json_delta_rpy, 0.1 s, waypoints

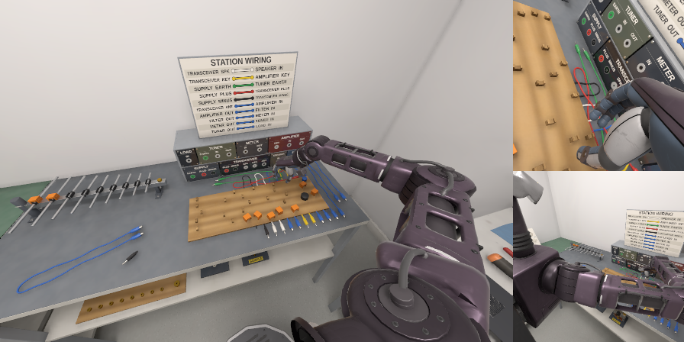R 495 -356 986, 1 0 -100, 91 42 1, 31, tips 13 17 105, 20 61 105, 6 61 105, -8 33 55, -18 33 50. Base. Head -28 42. Camera 122 -45 1454, 66 -35 -67, -47 -88 0

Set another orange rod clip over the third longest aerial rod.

{"arm": {"position": {"x": 0.8, "y": 0.3, "z": -0.5}, "rotation": {"roll": 0.0, "pitch": 0.3, "yaw": 0.3}, "thumb": {"thumb_x": 0.1, "thumb_y": 0.1, "thumb_z": 0.0}, "index": {"index_x": 1.0, "index_y": 0.3, "index_z": 0.0}, "middle": {"middle_x": 1.0, "middle_y": -0.6, "middle_z": -0.5}, "little": {"little_x": 0.5, "little_y": 0.0, "little_z": 0.0}}, "base": {"forward": -25.6, "left": -23.9, "turn_left": -2.8}, "head": {"pan": 0.2, "tilt": 0.0}}
